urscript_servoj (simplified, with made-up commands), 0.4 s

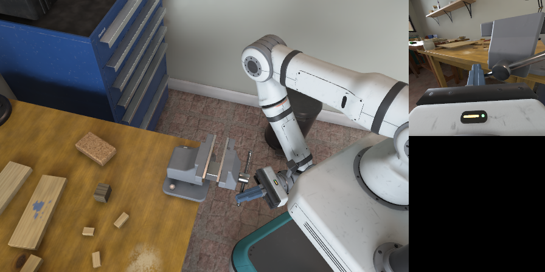R joints -12 96 131 -76 -107 -46, 245 251 32, 17 99 2, 99 -17 1, 0. Torso joints 594. Camera 10 557 823, 48 -34 -81, -52 -85 5
servoj([-0.2095, 1.6725, 2.2834, -1.3191, -1.8600, -0.7954])
rq_move(255)
set_torso([0.594])

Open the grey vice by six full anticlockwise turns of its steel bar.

servoj([0.1382, 1.6474, 2.1199, -1.5562, -1.6000, -0.6364])
